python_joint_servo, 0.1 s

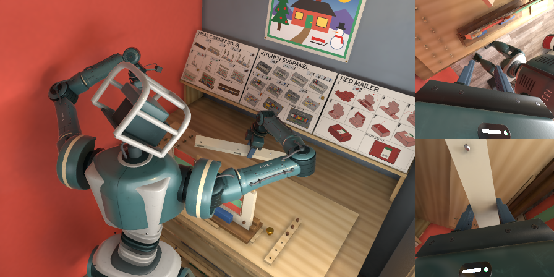R joints 106 59 -110 94 105 -69 -72, 509 -292 216, 14 24 -96, -96 -20 -19, 49. L joints 110 40 -76 95 128 -102 7, 390 118 432, -19 -32 -93, -84 -44 32, 45. Torso joints 431. Base. Camera -657 -390 1154, 77 19 -61, 26 -96 3
right.servo_j([1.850, 1.037, -1.918, 1.644, 1.837, -1.212, -1.248])
right.gripper.move(0.049)
left.servo_j([1.920, 0.700, -1.334, 1.664, 2.242, -1.776, 0.115])
left.gripper.move(0.045)
torso.move(0.431)
base.move(0.000, 0.000, 0.000)

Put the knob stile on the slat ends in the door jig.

right.servo_j([1.863, 1.019, -1.860, 1.733, 1.851, -1.185, -1.253])
right.gripper.move(0.040)
left.servo_j([1.890, 0.672, -1.343, 1.548, 2.270, -1.759, 0.162])
